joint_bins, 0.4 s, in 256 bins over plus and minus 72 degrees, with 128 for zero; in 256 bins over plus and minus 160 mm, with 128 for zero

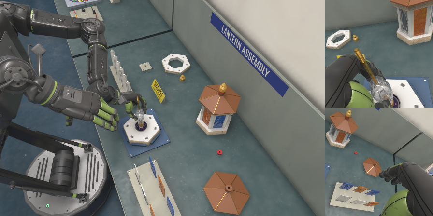R joints 1 126 22 123 107 -60 46, 399 -285 1201, 0 0 -100, 100 0 0, 96, tips 15 -12 123, 21 106 124, 4 106 125, -13 107 122, -28 104 102. L joints 75 4 -97 90 35 -96 141, 509 -54 897, 25 -25 -94, -71 -71 0, 29, tips 15 -25 124, 24 -69 126, 6 -69 125, -10 -40 61, -21 -39 55. Torso joints 445. Base. Camera 547 -664 1731, 6 60 -80, 100 -10 0

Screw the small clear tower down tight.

128 128 128 128 128 128 128 255 128 128 128 128 128 128 128 128 128 128 128 128 128 128 128 135 153 122 141 131 189 70 38 127 132 129 128 127 128 128 128 128 128 127 126 127 127 126 127 128 128 128
